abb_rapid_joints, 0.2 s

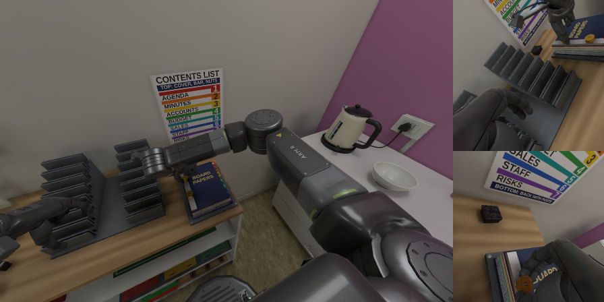R joints 89 11 -102 91 58 -99 126, 495 -39 78, 0 0 -100, 72 -70 0, 18, tips 16 29 124, 24 61 125, 6 62 125, -10 43 56, -22 42 51. L joints 119 79 -120 131 76 -51 27, 379 258 162, 0 0 -100, -86 50 0, 62, tips 15 -8 124, 24 -85 125, 6 -85 125, -10 -41 66, -21 -39 60. Torso joints 328. Base. Camera 77 -32 576, 67 -31 -67, -41 -91 1
T_ROB_R: MoveAbsJ [88.8,11.0,-102.5,90.7,57.7,-98.7,125.6], vmax, fine, tool0;
T_ROB_R: g_MoveTo 17.6;
T_ROB_R: Set_thumb [15.8,29.1,124.2];
T_ROB_R: Set_index [24.0,61.4,125.3];
T_ROB_R: Set_middle [6.2,62.0,124.9];
T_ROB_R: Set_ring [-9.8,43.2,56.0];
T_ROB_R: Set_little [-22.1,42.2,51.0];
T_ROB_L: MoveAbsJ [118.7,79.3,-120.1,131.2,76.3,-50.6,26.6], vmax, fine, tool0;
T_ROB_L: g_MoveTo 61.8;
T_ROB_L: Set_thumb [14.9,-8.4,124.5];
T_ROB_L: Set_index [23.9,-85.2,125.4];
T_ROB_L: Set_middle [6.5,-85.2,125.4];
T_ROB_L: Set_ring [-9.8,-40.6,65.6];
T_ROB_L: Set_little [-21.4,-39.3,59.7];
Set_torso [328.2];
Set_base [0.0,0.0,0.0];

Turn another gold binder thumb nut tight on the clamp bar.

T_ROB_R: MoveAbsJ [88.1,9.4,-101.5,87.9,59.1,-101.6,129.1], vmax, fine, tool0;
T_ROB_R: g_MoveTo 3.0;
T_ROB_R: Set_thumb [23.6,52.1,116.2];
T_ROB_R: Set_index [21.6,50.3,121.6];
T_ROB_R: Set_middle [6.1,52.0,121.1];
T_ROB_R: Set_ring [-9.9,43.4,55.9];
T_ROB_R: Set_little [-21.7,41.8,51.3];
T_ROB_L: g_MoveTo 62.1;
T_ROB_L: Set_thumb [15.0,-8.3,124.4];
T_ROB_L: Set_index [23.9,-85.4,125.4];
T_ROB_L: Set_middle [6.5,-85.4,125.5];
T_ROB_L: Set_ring [-9.9,-40.6,65.1];
T_ROB_L: Set_little [-21.0,-39.1,59.1];
Set_base [-0.1,0.1,0.0];
